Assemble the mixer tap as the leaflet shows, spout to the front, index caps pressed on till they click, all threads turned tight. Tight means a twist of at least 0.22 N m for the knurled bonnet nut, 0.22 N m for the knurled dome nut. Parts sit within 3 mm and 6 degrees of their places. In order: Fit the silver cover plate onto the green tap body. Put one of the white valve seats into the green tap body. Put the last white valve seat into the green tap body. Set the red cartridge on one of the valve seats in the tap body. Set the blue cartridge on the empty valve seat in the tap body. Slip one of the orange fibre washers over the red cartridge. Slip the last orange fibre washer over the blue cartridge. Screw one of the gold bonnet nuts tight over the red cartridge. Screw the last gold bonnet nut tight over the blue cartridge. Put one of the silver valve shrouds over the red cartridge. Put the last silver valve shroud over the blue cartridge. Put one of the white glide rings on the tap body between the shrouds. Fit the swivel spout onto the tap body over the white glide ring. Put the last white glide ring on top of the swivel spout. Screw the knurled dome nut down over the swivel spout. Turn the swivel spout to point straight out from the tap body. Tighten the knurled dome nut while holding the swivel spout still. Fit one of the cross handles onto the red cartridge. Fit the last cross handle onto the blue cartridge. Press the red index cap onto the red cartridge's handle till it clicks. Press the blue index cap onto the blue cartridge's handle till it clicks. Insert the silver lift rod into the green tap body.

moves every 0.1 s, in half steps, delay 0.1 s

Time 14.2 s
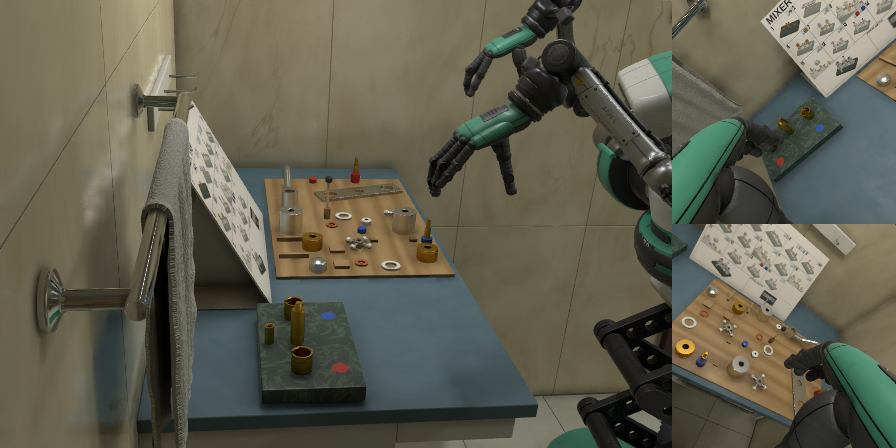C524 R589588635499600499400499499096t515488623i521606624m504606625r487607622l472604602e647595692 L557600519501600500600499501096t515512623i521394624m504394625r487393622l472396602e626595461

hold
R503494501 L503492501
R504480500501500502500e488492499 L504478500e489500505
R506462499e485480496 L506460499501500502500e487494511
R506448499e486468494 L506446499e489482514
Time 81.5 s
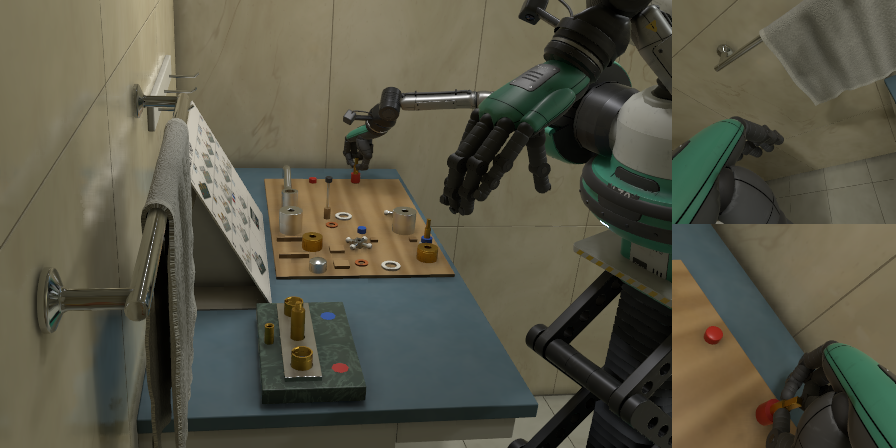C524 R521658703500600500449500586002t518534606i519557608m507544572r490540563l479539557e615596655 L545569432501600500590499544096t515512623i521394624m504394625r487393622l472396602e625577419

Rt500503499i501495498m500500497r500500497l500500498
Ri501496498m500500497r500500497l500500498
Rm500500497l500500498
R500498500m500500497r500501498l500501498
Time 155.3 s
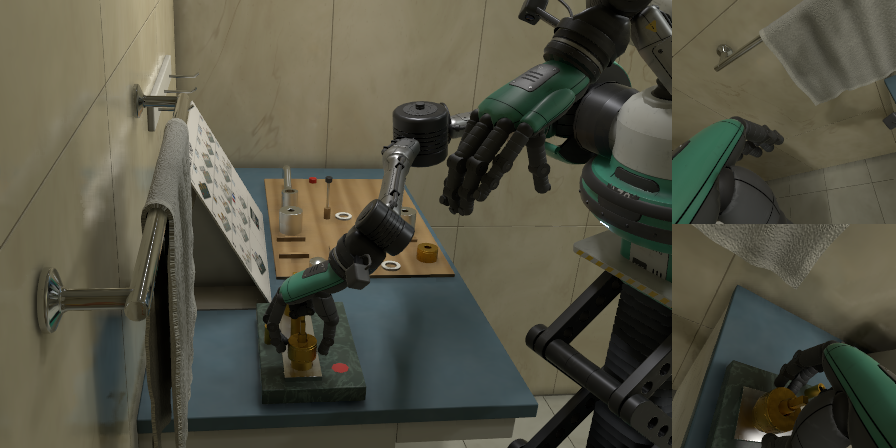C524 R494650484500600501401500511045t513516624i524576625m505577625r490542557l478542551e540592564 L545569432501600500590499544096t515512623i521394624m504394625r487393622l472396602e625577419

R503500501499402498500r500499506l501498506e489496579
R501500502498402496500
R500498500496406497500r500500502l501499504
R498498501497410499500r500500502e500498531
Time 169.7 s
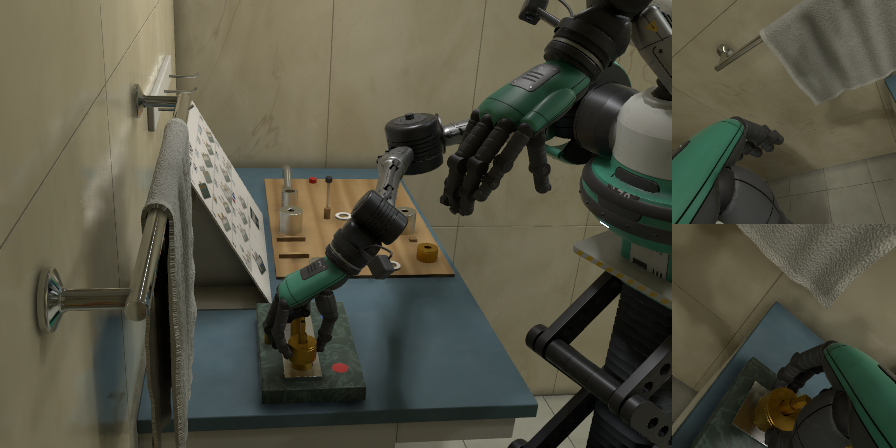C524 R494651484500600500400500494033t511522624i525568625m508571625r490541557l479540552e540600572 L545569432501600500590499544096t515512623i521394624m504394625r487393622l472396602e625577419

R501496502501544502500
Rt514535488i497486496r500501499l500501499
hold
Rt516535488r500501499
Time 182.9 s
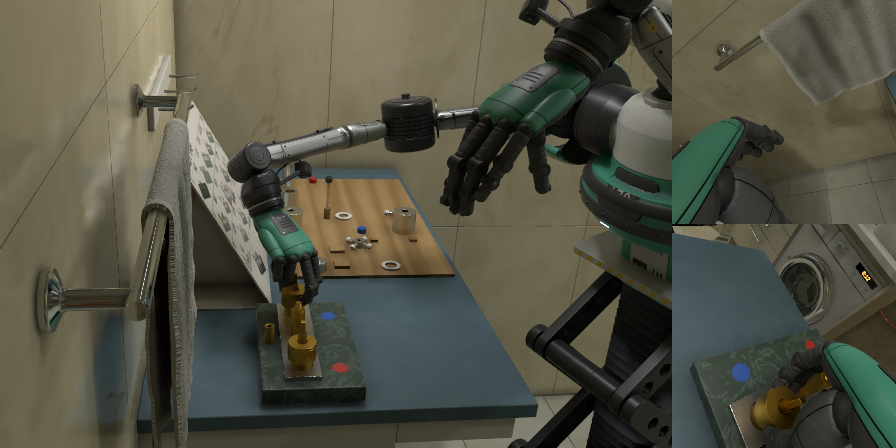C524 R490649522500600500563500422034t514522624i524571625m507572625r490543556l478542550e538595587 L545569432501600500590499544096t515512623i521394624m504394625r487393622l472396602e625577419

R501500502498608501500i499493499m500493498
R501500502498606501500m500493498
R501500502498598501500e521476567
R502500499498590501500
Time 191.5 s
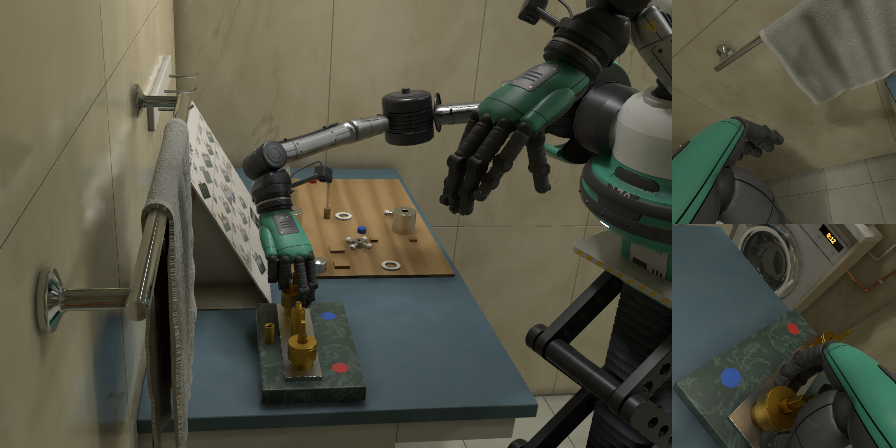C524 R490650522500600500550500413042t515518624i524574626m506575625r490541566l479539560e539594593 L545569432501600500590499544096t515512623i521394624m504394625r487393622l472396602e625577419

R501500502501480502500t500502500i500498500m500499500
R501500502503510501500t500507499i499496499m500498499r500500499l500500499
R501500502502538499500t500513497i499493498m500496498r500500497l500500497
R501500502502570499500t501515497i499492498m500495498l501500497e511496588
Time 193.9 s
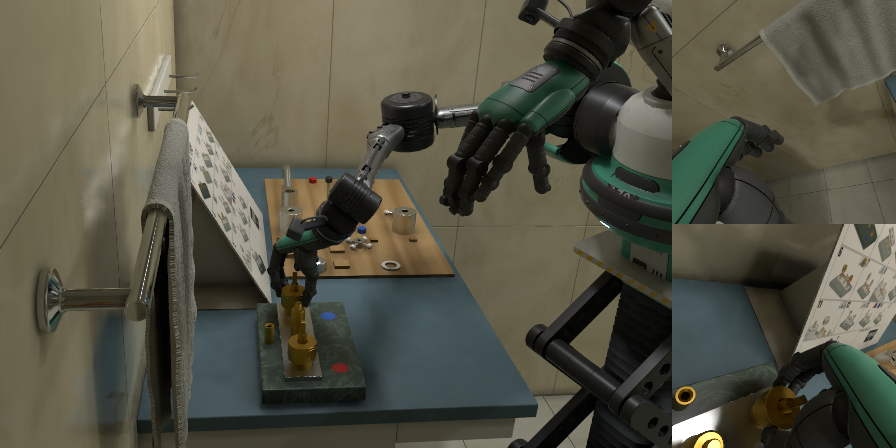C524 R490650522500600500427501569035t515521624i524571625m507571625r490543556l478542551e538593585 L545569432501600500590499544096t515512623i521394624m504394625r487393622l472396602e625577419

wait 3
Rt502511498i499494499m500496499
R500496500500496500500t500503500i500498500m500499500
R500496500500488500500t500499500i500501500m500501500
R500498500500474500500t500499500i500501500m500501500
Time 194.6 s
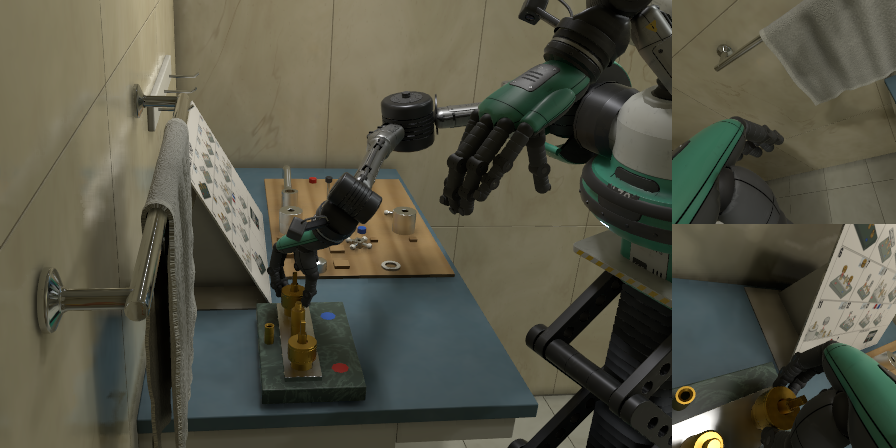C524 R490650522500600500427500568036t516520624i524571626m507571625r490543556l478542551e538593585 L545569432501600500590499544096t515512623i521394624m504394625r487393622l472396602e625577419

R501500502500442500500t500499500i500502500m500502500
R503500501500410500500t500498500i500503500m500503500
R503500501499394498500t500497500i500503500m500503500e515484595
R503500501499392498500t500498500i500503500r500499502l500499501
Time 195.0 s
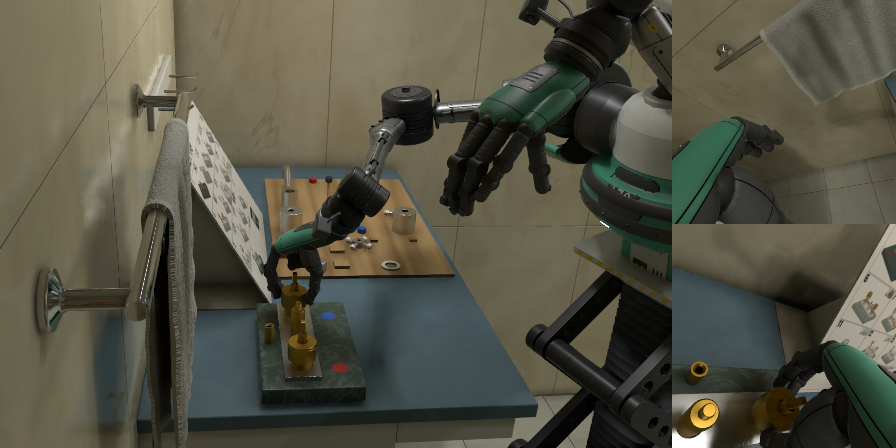C524 R490650522500600500406500535040t516518624i524574626m507574625r490543556l478542551e539592595 L545569432501600500590499544096t515512623i521394624m504394625r487393622l472396602e625577419

R503502501499390498500m500502500r500499504l500499504
R503502501497392499500l500499503e525490570
R501500502497398499500r500499506l501499505
R501498502497404499500
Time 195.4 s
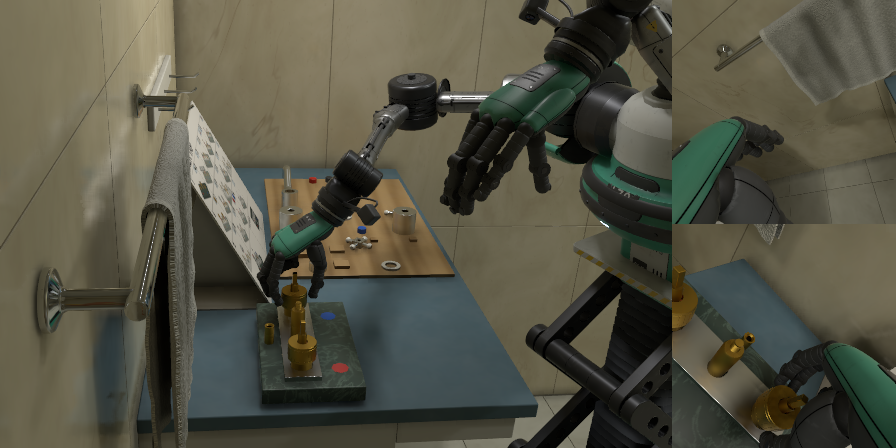C524 R490650522500600501409501459045t515516624i524577626m507577625r490542559l478541554e543590611 L545569432501600500590499544096t515512623i521394624m504394625r487393622l472396602e625577419

R500500500497410499500r500499505l500500503
R498500501497414499500r500500502l500500502
R498500501497414499500r500500502
R500500500499412498500
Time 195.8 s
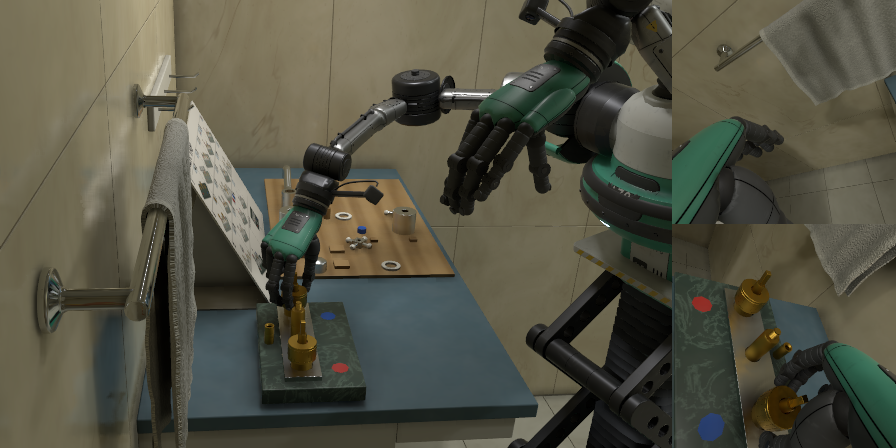C524 R490650522499600501453501412045t515516624i524577626m507577625r490540565l478540558e544590614 L545569432501600500590499544096t515512623i521394624m504394625r487393622l472396602e625577419

R499498498498408496500l501500501
R499498498499402498500
R500500500499396498500t500501500i500498500m500499500l500499501e475508401
R502500499499408498500t500505500i500494500m500495500
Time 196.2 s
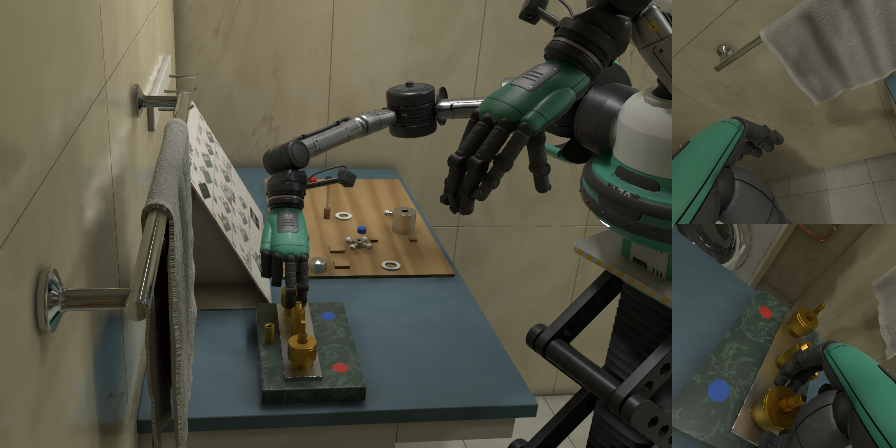C524 R489650522499600501517501401045t515516624i524577626m507577625r490541566l479540559e541594604 L545569432501600500590499544096t515512623i521394624m504394625r487393622l472396602e625577419

R499496498499432498500
R500498500500458500500t500505500i499495500m500495500
R501500502503480501500t499504500i499498500m499500500
R501500502503510501500t499504499i499496499m500499499
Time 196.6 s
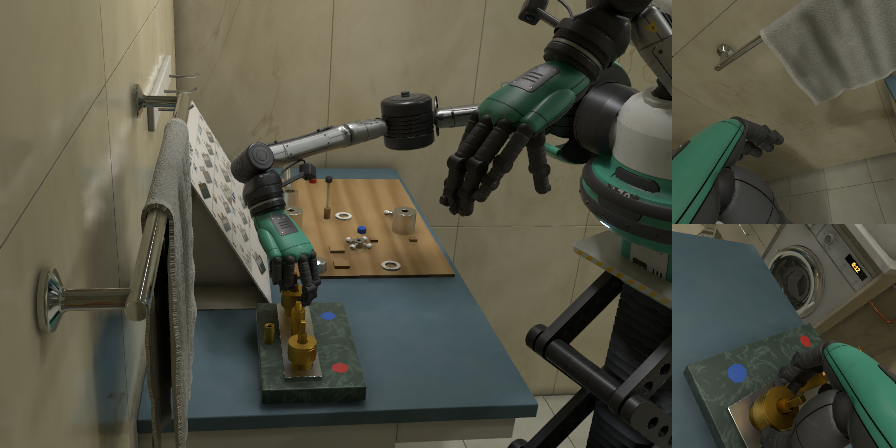C524 R490650522500600499563499423037t516520625i524572626m506573625r490541566l478539560e538594587 L545569432501600500590499544096t515512623i521394624m504394625r487393622l472396602e625577419

R501500502502538499500t500509498i500494499m500496499r500500497l501501498
R501500502500570500500t501514497i499492498m500493498l501501497e509498587
R501500502500594500500i499492498r500500497
R501500502498604501500t502514497i499491498m500492498r500500497l501500498
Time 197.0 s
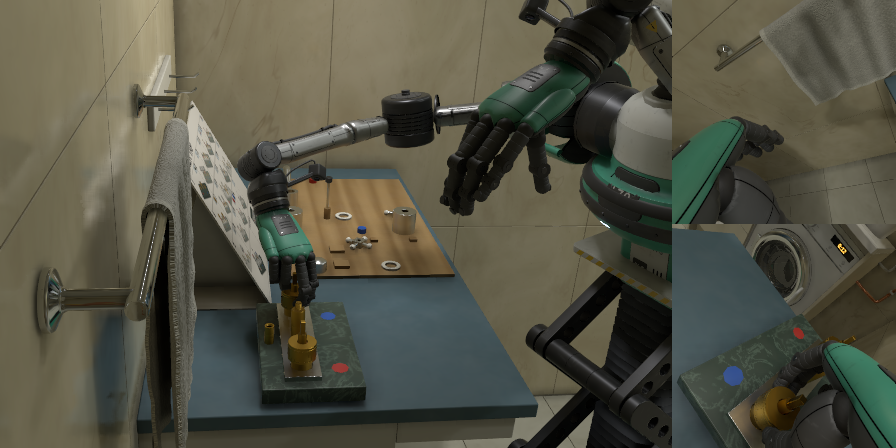C524 R490650522500600501544501410035t515521624i524571626m506572625r490541564l479540558e539594595 L545569432501600500590499544096t515512623i521394624m504394625r487393622l472396602e625577419

R503500501498602501500r500500497l501500498
R503500501498596501500r500500497l500500498e521474561
R503500501498590501500r500500497l500500498
R503500501500586500500
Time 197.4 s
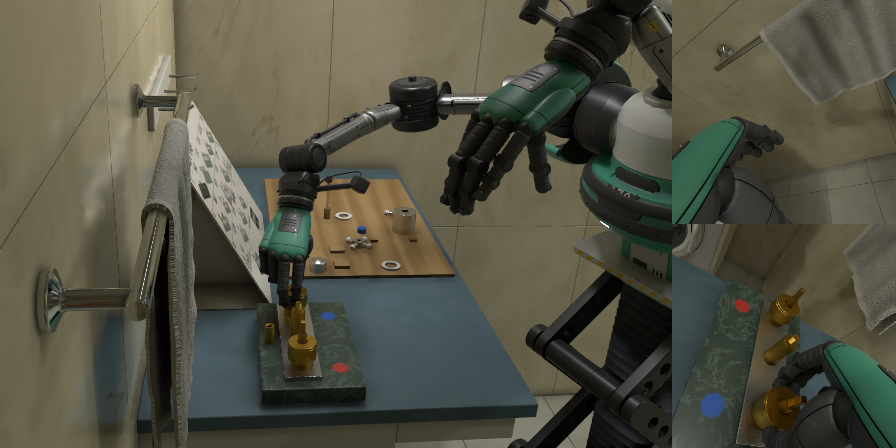C524 R490650522500600501474501404034t514522624i524571625m506572625r490540561l479540555e543591612 L545569432501600500590499544096t515512623i521394624m504394625r487393622l472396602e625577419

R503500501500586500500r500501497l500501498
R503500501501588502500
R503500501501592502500
R503500501501602502500t503513497i498491498r500501499l500501498
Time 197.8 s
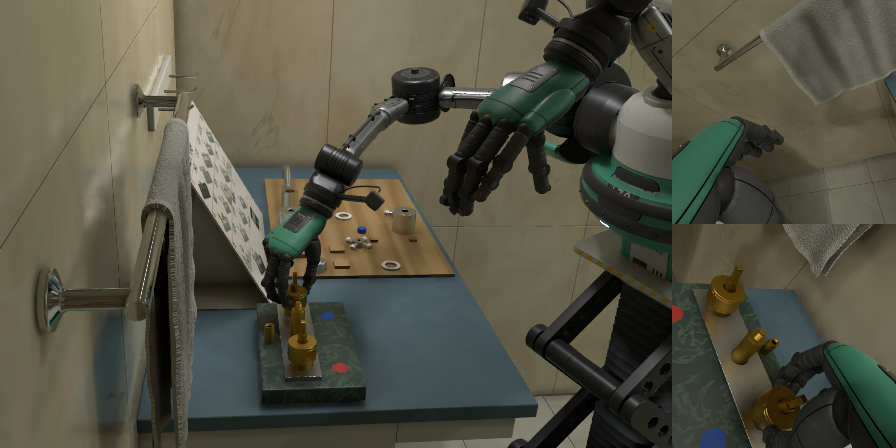C524 R490650522500600500423500436034t514522624i525571625m507572625r490541557l478541553e544588614 L544569432501600500590499544096t515512623i521394624m504394625r487393622l472396602e625577419

R500500500501610502500
R500500500503612501500e474510415
R500498500503614501500r499501499
R500498500503614501500e484510397
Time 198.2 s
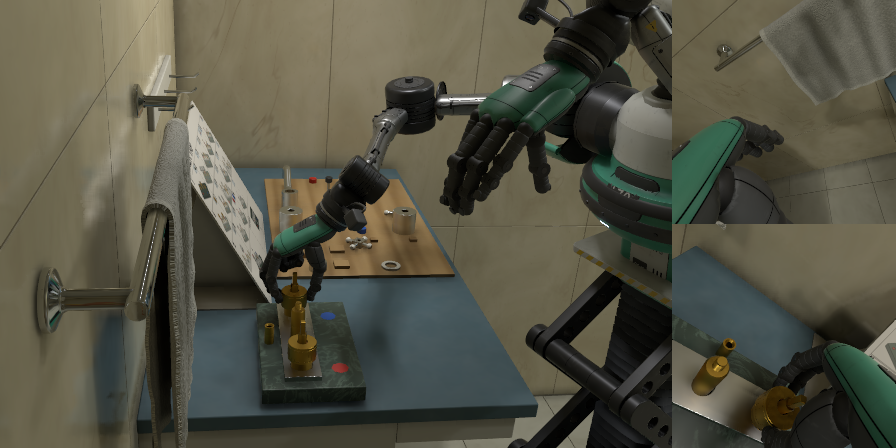C524 R490650522500600499400501506035t516521624i524571625m507572625r490542556l478542551e540591603 L545569432501600500590499544096t515512623i521394624m504394625r487393622l472396602e625577419

R500498500503604501500
R502496499503564501500
R503496501501526502500
hold
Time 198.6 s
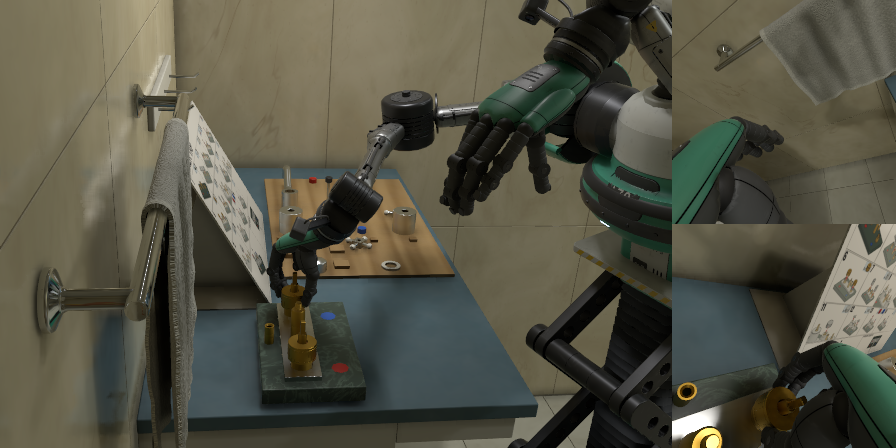C524 R490650522501600500426501567035t515521624i524570625m506571625r489543556l478542551e538593585 L544569432501600500590499544096t515512623i521394624m504394625r487393622l472396602e625577419

hold
hold
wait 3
R502498499500498500500t501511498i499494499m500496499
R502498499500496500500t500503500i500498500m500499500
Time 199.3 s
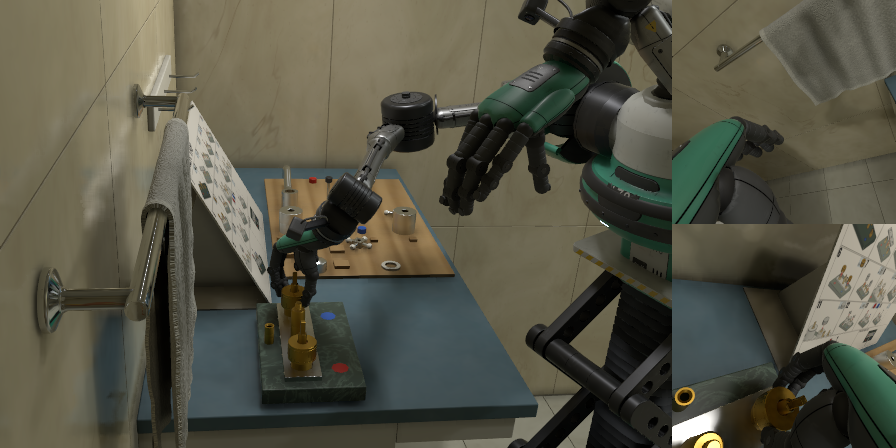C524 R490650522500600500428500569035t516521624i524570625m506571625r489543556l478542551e538593585 L544569432501600500590499544096t515512623i521394624m504394625r487393622l472396602e625577419

R503498501500488500500t500499500i500501500m500501500
R503500501500474500500t500498500i500501500m500501500
R502500499500442500500t500498500i500501500m500502500
R502500499499410498500t499498500i500502500m500502500e506484577
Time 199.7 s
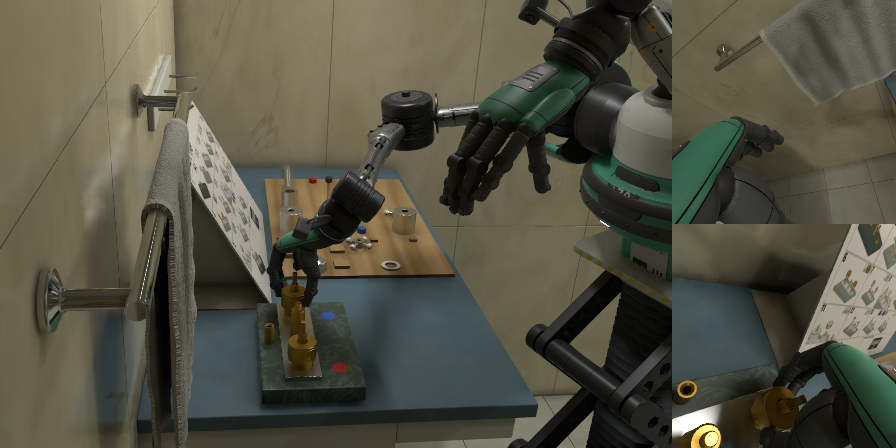C524 R490650522500600500421500562038t516519624i524572626m506573625r489543556l478542551e538593587 L545569432501600500590499544096t515512623i521394624m504394625r487393622l472396602e625577419

R503500501499394498500t500498500i500503500m500503500
R504500503499392498500
R503500501497392499500t500499500i500503500r500499501l500499501e524488582
R501500502497392499500i500501500m500501500r500498503
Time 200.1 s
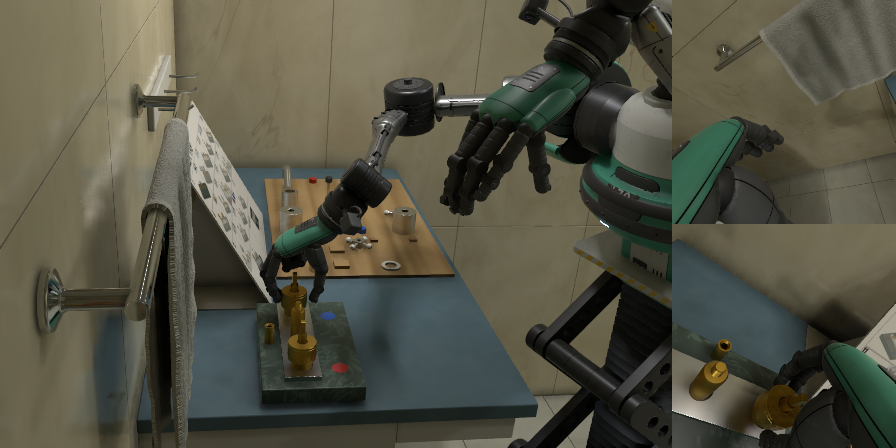C524 R490650522501600501400501497043t516517624i524576626m506576625r489543556l478542551e540591604 L545569432501600500590499544096t515512623i521394624m504394625r487393622l472396602e625577419

R501498502497398499500l500500501
R500498500497404499500l501500501
R498498501497410499500r500500501l501500501
R498498501497414499500l500500501
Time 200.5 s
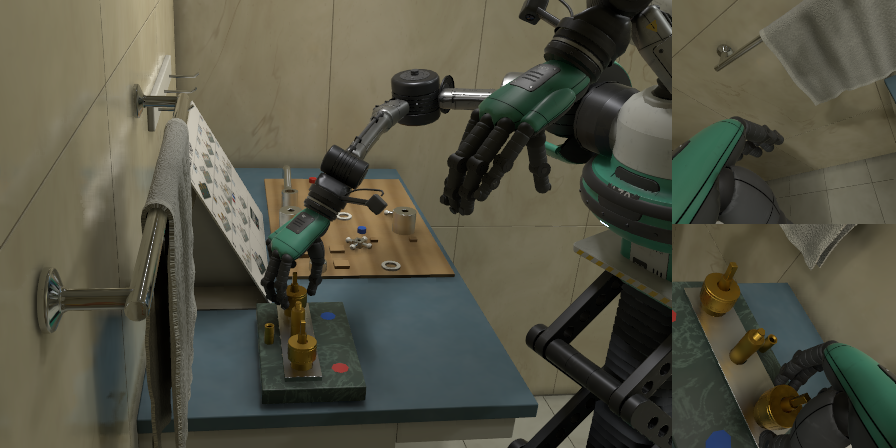C524 R490650522500600501428501430045t516517624i524577626m506577625r490541559l478541552e544589615 L545569432501600500590499544096t515512623i521394624m504394625r487393622l472396602e625577419

R497498499497416499500t499500500r500500502l501499504
R497500499497412499500r501498503l500499503
R498500501497408499500r501498503l500500503e478516446
R498498501499400498500r500499503l500500503
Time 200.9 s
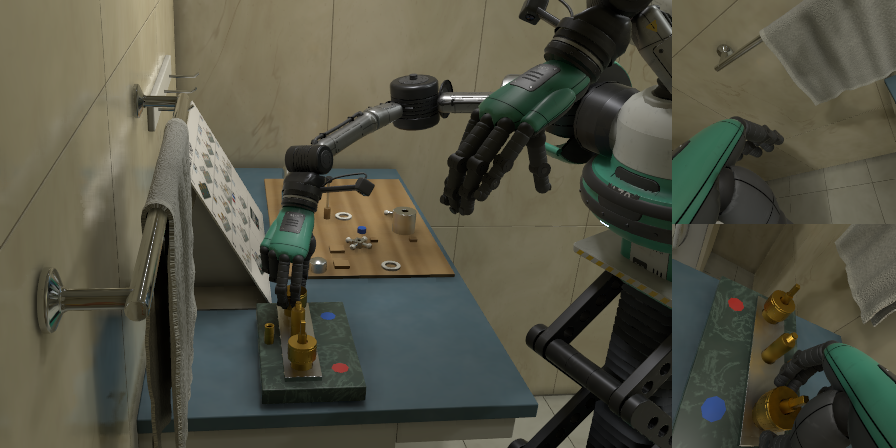C524 R490650522500600501482501402045t515517624i524577626m506577625r490540561l478540555e543592611 L545569432501600500590499544096t515512623i521394624m504394625r487393622l472396602e625577419

R497498499500396500500t500501500i500497500m500499500r500501504l501499504
R501498497499408498500t500505500i500494500m500495500
R502498499499432498500i500494500m500495500r500501502
R501498502502458499500t500504500i500495500m500495500
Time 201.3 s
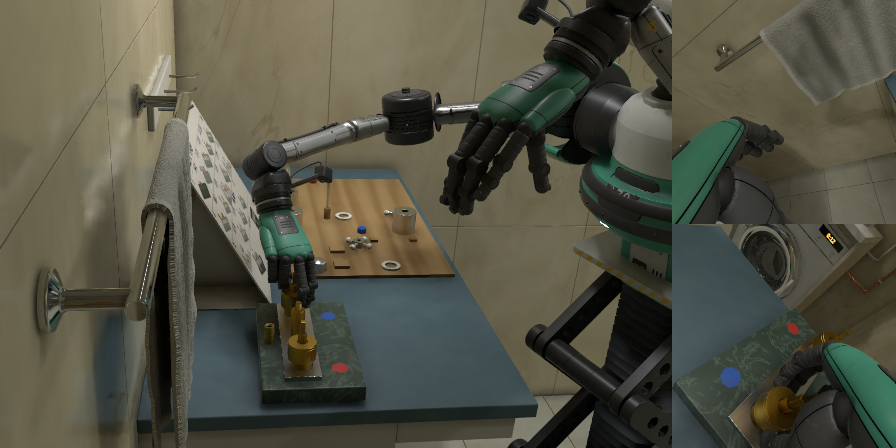C524 R490650522500600499550500413041t515518624i524574626m506575625r490540565l479539559e539594594 L545569432501600500590499544096t515512623i521394624m504394625r487393622l472396602e625577419

R501500502503480501500i499497499m500499499
R501500502503510501500t500508499i499495499m500497499r500500498l500500498
R501500502501538502500t500513497i499493498m500495498r500500497l501500497e504496554
R501500502500570500500t501514497r500500497
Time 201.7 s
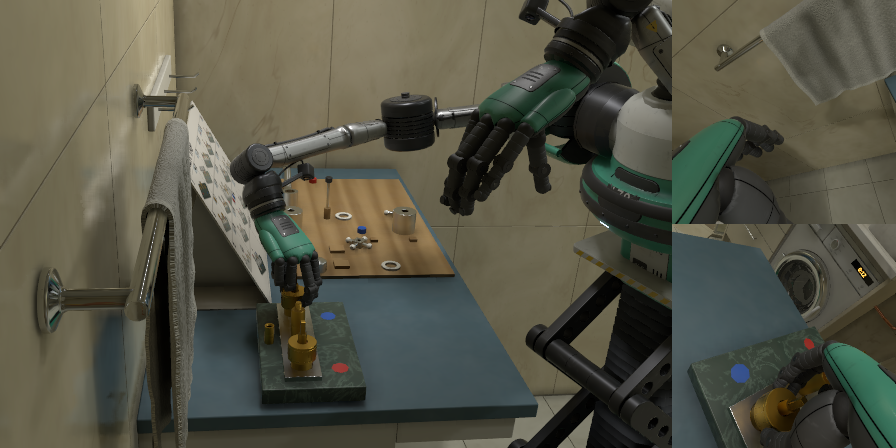C524 R490650522500600500563500422036t515520624i524571626m506572625r490540566l479539559e538595588 L545569432501600500590499544096t515512623i521394624m504394625r487393622l472396602e625577419

R501500502500594500500t501515497i499491498m500493498r500500497l501501497
R501500502500604500500r500500497e524486600
R501500502498600501500t502514497r500500497l500500498
R501500502498594501500r500500497l500500498
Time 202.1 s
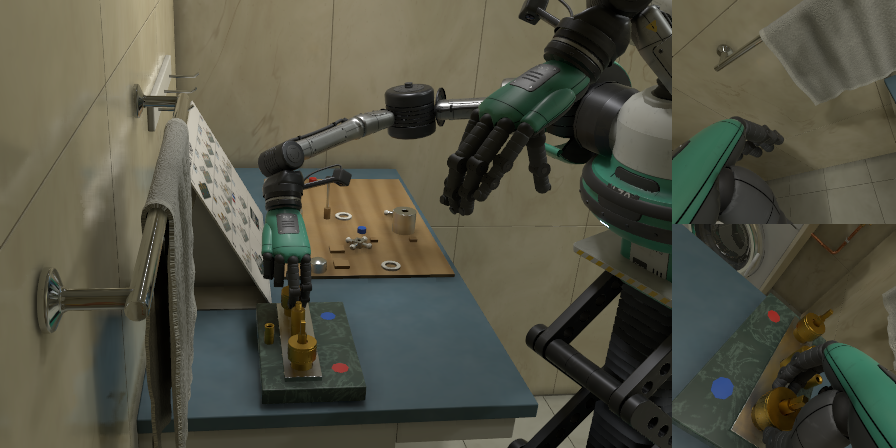C524 R490650522500600501508501400034t514522624i525570625m507572625r490540561l479540555e541593606 L545569432501600500590499544096t515512623i521394624m504394625r487393622l472396602e625577419

R503500501500590500500
R503500501500586500500t503513497r500501497l500501498
R503500501501586502500
R503500501501588502500
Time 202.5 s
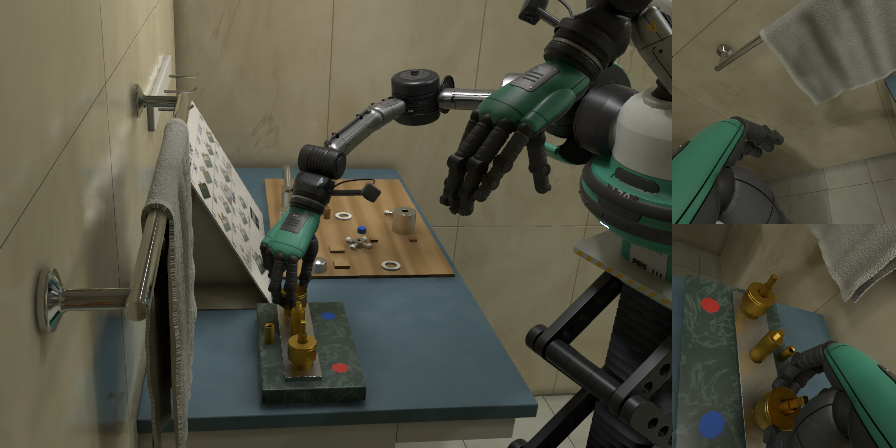C524 R490650522501600500446500416034t514522624i525571625m507572625r491540558l479540553e544589615 L545569432501600500590499544096t515512623i521394624m504394625r487393622l472396602e625577419

R503500501501592502500t504513498i498490498m499492498r499501499l500501499
R501500502503602501500
R501500502503610501500e476506432
R501500502503614501500r500502499l500501499
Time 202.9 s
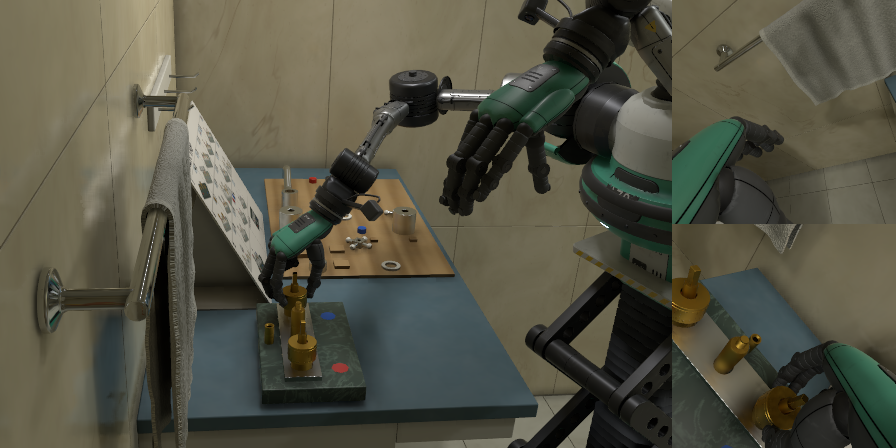C524 R490650522501600499406500467034t516523624i524571626m506572625r490541557l478541552e542589611 L544569432501600500590499544096t515512623i521394624m504394625r487393622l472396602e625577419

R501498502503614501500
R501498502503614501500t500513497e484514397
R501498502503604501500
R503498501503564501500
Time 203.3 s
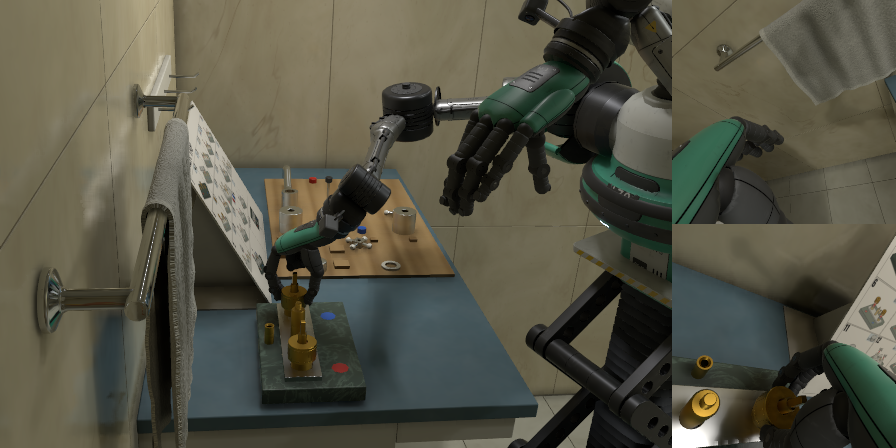C524 R490650522500600499411501545034t517522624i524571626m506571625r490543556l478542551e538592593 L545569432501600500590499544096t515512623i521394624m504394625r487393622l472396602e625577419

R503498501503524501500
hold
hold
R503498501502498499500t499510498i499493499m500496499
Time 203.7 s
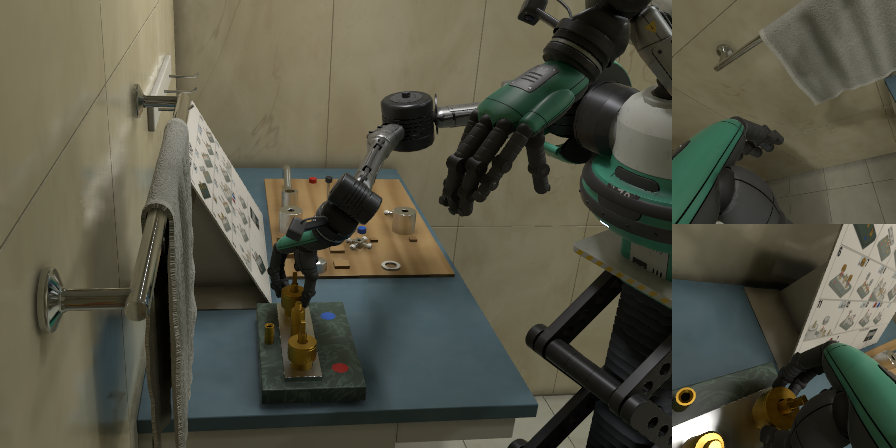C524 R490650522500600499428500569034t517521624i524571626m506571625r490543556l478542551e538593585 L544569432501600500590499544096t515512623i521394624m504394625r487393622l472396602e625577419

R503498501502496499500t500503500i500498500m500499500
R503498501500486500500t500499500i500501500m500501500
R501500502500472500500t500498500i500501500m500501500
R501500502500440500500t499498500i500501500m500502500
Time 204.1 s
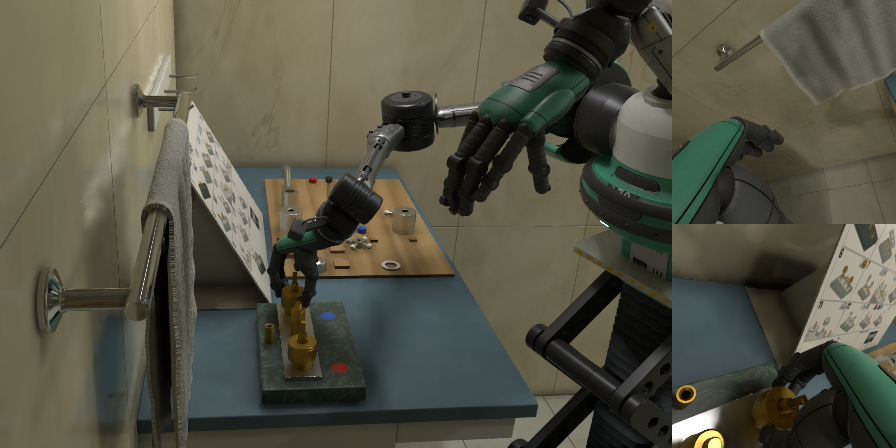C524 R490650522500600500425500567036t517521625i525572626m506572625r490543556l478542551e538593585 L544569432501600500590499544096t515512623i521394624m504394625r487393622l472396602e625577419

R502500499499410498500t500498500i500502500m500503500e506482581
R503500501499394498500t500496500i500504500m500504500
R503500501499390498500t500498500m500502500
R503498501498390501500r500499501l500499501e525488584
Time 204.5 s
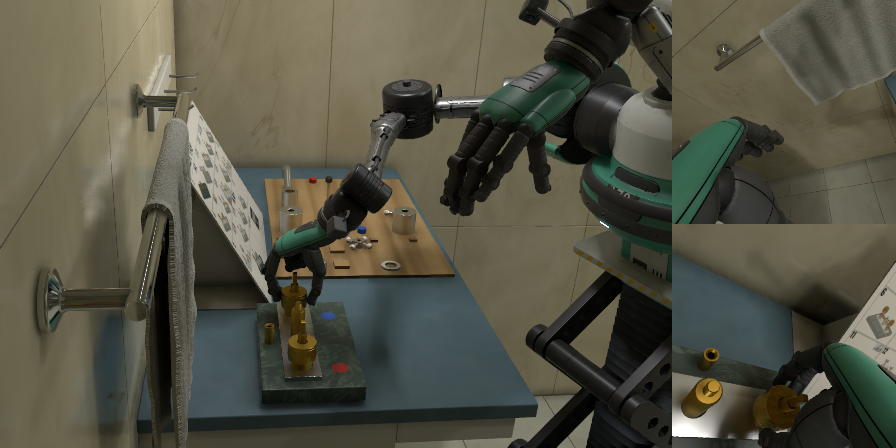C524 R490651522501600501401501517042t517518625i525575626m506575625r490543556l478542551e539591600 L545569432501600500590499544096t515512623i521394624m504394625r487393622l472396602e625577419

R503498501497390499500t499500500r500498504l501498503
R500496500497398499500i499500499m501501500l501498506
R500498500497406499500t498500500r500498504e512488530
R498498501497412499500t499500500r500498503l500499504
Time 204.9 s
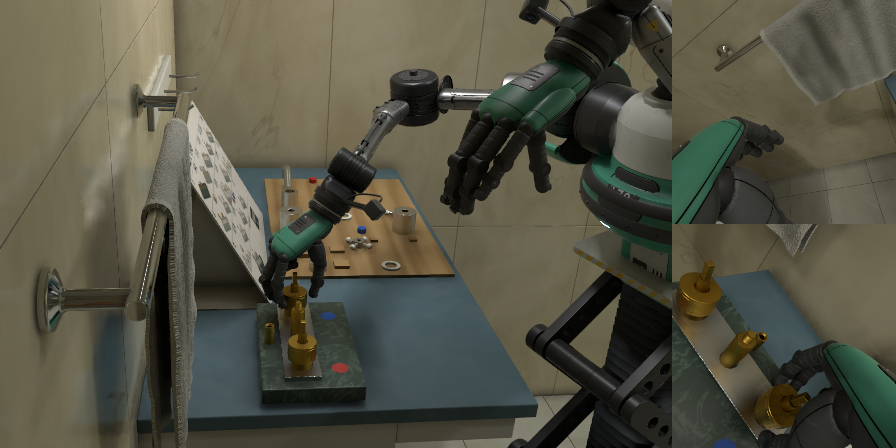C524 R490650522501600501417501444045t516517625i524577626m506577625r490541559l479540554e544589613 L545569432501600500590499544096t515512623i521394624m504394625r487393622l472396602e625577419

R496498502496416500500r500500502
R498498501496418500500r500501503
R497498499498414501500r500501503l501500501
R497498499500410500500r500500502
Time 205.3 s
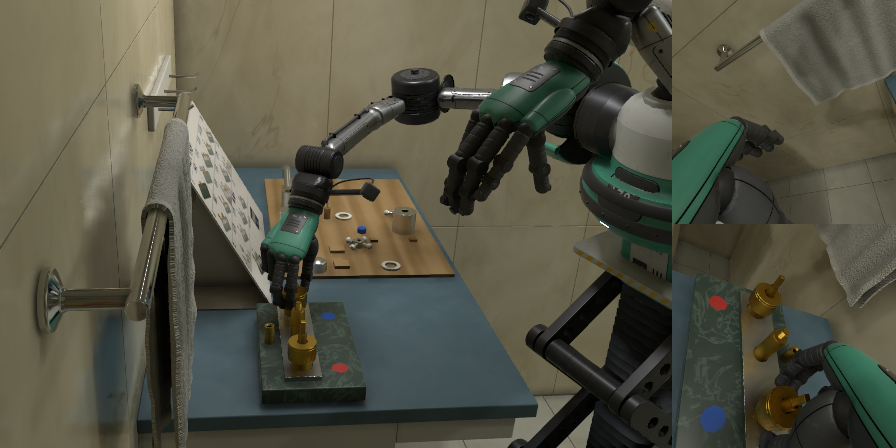C524 R490650522500600501465501406045t515516625i524577625m507577625r490540563l478539558e544589614 L545569432501600500590499544096t515512623i521394624m504394625r487393622l472396602e625577419

R499500498499404498500r500500502l500500501
R500498500499396498500l500500501e475512406
R500498500497404499500t500505500i500496500m500495500
R499496498500426500500
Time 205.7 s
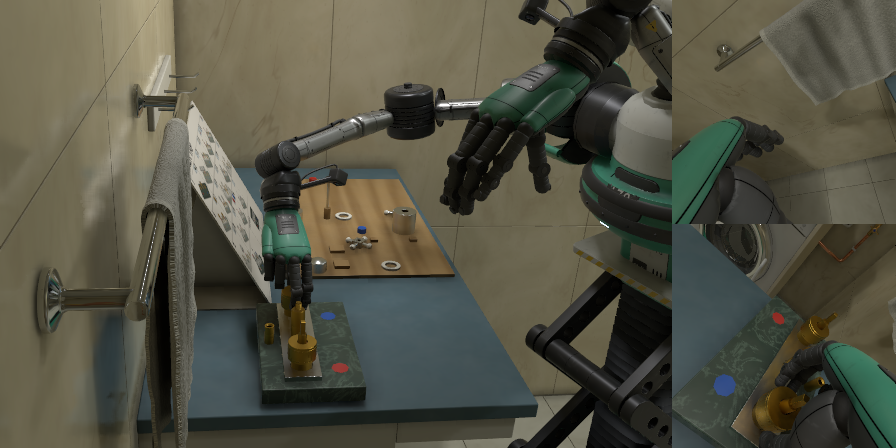C524 R490650522500600500532500405045t515516625i524577625m507577625r490540565l479539559e540593600 L545569432501600500590499544096t515512623i521394624m504394625r487393622l472396602e625577419

R500498500502454499500t499505500i500496500m500495500
R500498500503476501500t499500500i500496500m500496500
R500500500501502502500t499503499i500499500m500499499
R501500502501532502500t500509498i500498499m500497498r500500498l500500498
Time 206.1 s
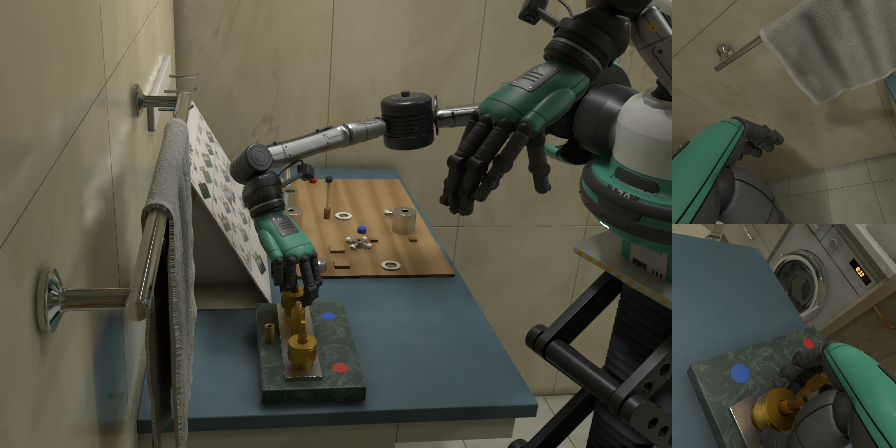C524 R490650522501600499565499424038t516519625i524572625m506572626r490541566l479539560e538594586 L545569432501600500590499544096t515512623i521394624m504394625r487393622l472396602e625577419

R501502502501564502500t501516497i499496499m500495498r500500497e508496581
R501500502500590500500i499495499l501500497
R503500501500602500500i499494500m499493499r500500497
R503500501500600500500i499494499r500500497l501501498e525478584
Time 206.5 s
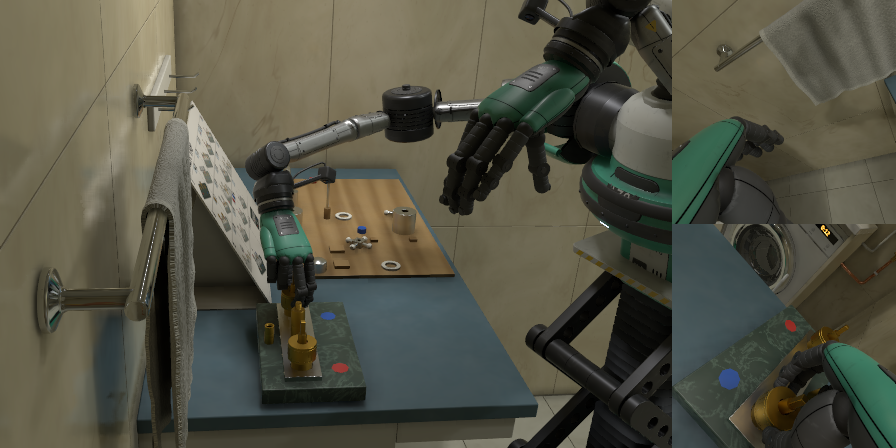C524 R490650522500600501530501405035t515522624i524572625m507572625r490540563l479539557e540593600 L545569432501600500590499544096t515512623i521394624m504394625r487393622l472396602e625577419

R503500501498594501500t503513497i499493499r500500497l500500498
R503500501498588501500r500500497l500500498
R503500501500582500500
R504502500500582500500r500501497l500501498
